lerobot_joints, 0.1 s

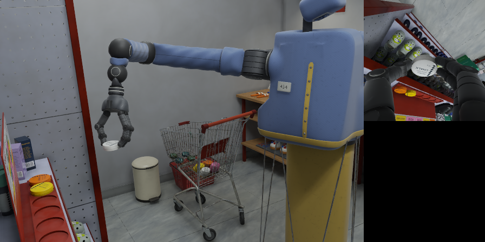R joints 109 67 -99 108 -76 3 21, 779 -447 1170, 32 14 -94, -37 93 2, 57, tips 0 -41 176, 15 34 178, -15 42 178. Torso joints 775. Base. Camera 1475 588 1589, -69 -66 -28, -68 73 -6
{"j1.pos": 109.1, "j2.pos": 66.9, "j3.pos": -98.8, "j4.pos": 108.0, "j5.pos": -76.3, "j6.pos": 3.2, "j7.pos": 20.7, "grip.pos": 37, "thumb_x.pos": 0.0, "thumb_y.pos": -41.1, "thumb_z.pos": 176.3, "index_x.pos": 15.2, "index_y.pos": 34.1, "index_z.pos": 178.0, "middle_x.pos": -15.2, "middle_y.pos": 41.9, "middle_z.pos": 177.9, "t1.pos": 775.3, "forward.pos": 0.0, "left.pos": 0.0, "turn_left.pos": 0.0}

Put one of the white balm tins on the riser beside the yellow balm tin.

{"j1.pos": 109.8, "j2.pos": 61.1, "j3.pos": -100.3, "j4.pos": 100.8, "j5.pos": -75.1, "j6.pos": 3.6, "j7.pos": 19.6, "grip.pos": 27, "thumb_x.pos": 0.0, "thumb_y.pos": -29.3, "thumb_z.pos": 174.1, "index_x.pos": 15.2, "index_y.pos": 26.4, "index_z.pos": 176.6, "middle_x.pos": -15.2, "middle_y.pos": 31.4, "middle_z.pos": 176.9, "t1.pos": 775.2, "forward.pos": 0.1, "left.pos": 0.1, "turn_left.pos": 0.0}
